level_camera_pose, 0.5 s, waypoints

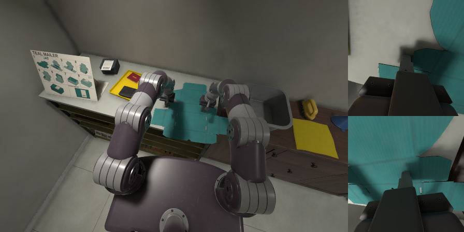R 198 806 539, -17 98 4, 97 18 -16, 0. L -53 809 578, -9 100 2, 98 9 -15, 0. Base. Head 9 59. Camera 1672, 0 86 52, 100 0 0
R550701385483598504597518484000 L487702394491600502598509485000 B500500500 E500500

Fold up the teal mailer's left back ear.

R549702385483598504597518484000 L490702394491600502598509485000
